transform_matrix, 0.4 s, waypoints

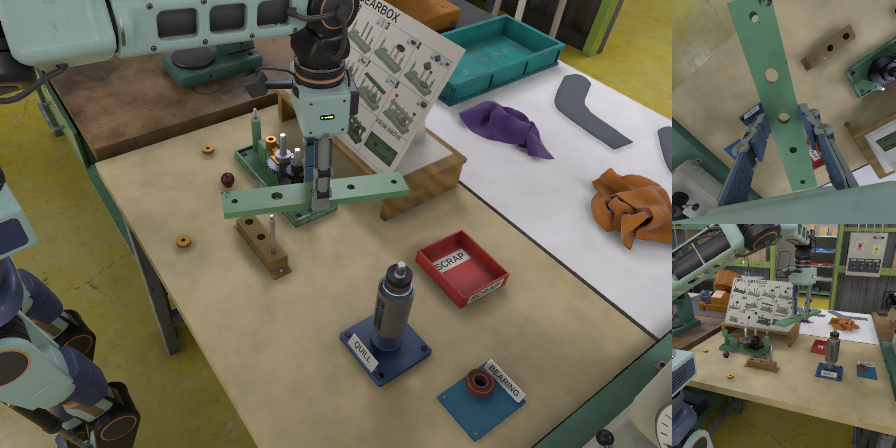R 454 -369 294, 0 -1 -100, 44 90 -1, 45. Base. Camera 65 -837 826, 48 52 -71, 76 -64 5
matrix: -0.898 0.440 -0.004 0.454 0.440 0.898 -0.009 -0.369 0.000 -0.010 -1.000 0.294; gripper: 0.045
base: 0.000 0.000 0.000

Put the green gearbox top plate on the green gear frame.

matrix: -0.983 -0.186 -0.004 0.503 -0.186 0.983 -0.001 -0.273 0.004 -0.001 -1.000 0.275; gripper: 0.036
